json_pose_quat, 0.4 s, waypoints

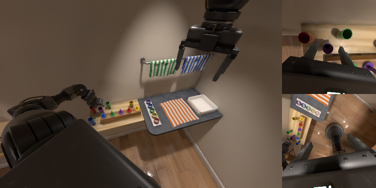R 453 56 618, 0 0 -100, 0 -100 0, 110. L 351 665 113, 27 21 -94, 61 -79 0, 64. Base. Head 35 44. Camera 118 47 780, 60 41 -69, 57 -82 0
{"right": {"position": [0.453, 0.056, 0.618], "rotation": [0.000, 1.000, 0.000, 0.000], "gripper": 0.110}, "left": {"position": [0.351, 0.665, 0.113], "rotation": [0.055, -0.932, -0.319, -0.164], "gripper": 0.064}, "base": [0.000, 0.000, 0.000], "head": [0.603, 0.761]}

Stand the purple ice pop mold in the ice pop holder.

{"left": {"position": [0.351, 0.664, 0.057], "rotation": [0.059, -0.932, -0.319, -0.162], "gripper": 0.071}}
